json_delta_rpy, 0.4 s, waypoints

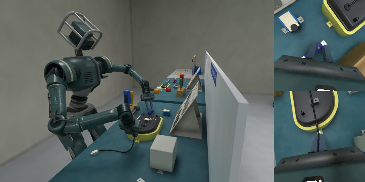R 479 -164 66, 0 53 -85, 100 0 0, 4. L 430 280 55, 32 -38 -87, -76 -65 0, 24. Base. Camera 804 -916 524, -36 90 -25, 93 36 -4

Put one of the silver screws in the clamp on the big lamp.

{"right": {"position": {"x": 0.5, "y": -2.4, "z": -0.3}, "rotation": {"roll": -0.9, "pitch": 0.0, "yaw": -0.2}, "grip": 0.00}, "left": {"position": {"x": -0.1, "y": -2.6, "z": -16.3}, "rotation": {"roll": 0.1, "pitch": 0.0, "yaw": -0.5}}, "base": {"forward": -0.7, "left": -0.5, "turn_left": -0.1}}
